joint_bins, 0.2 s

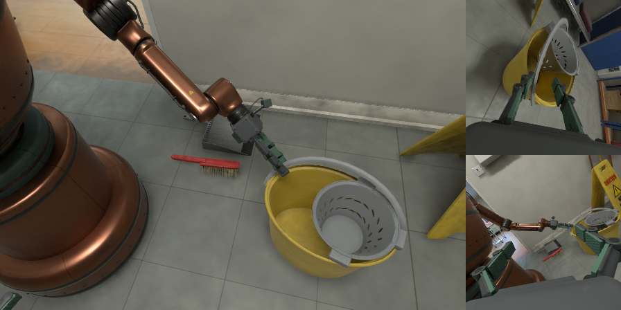R joints -2 37 17 103 125 -84 111, 459 -282 602, 21 97 -7, 93 -22 -29, 138. L joints 24 25 -35 69 16 -9 -124, 706 206 311, 73 -36 -58, 3 -83 56, 48. Torso joints 159. Camera 705 -260 1026, -17 54 -82, 97 22 -5

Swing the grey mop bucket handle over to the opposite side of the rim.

128 128 128 128 128 128 128 255 130 129 123 116 148 146 141 88 128
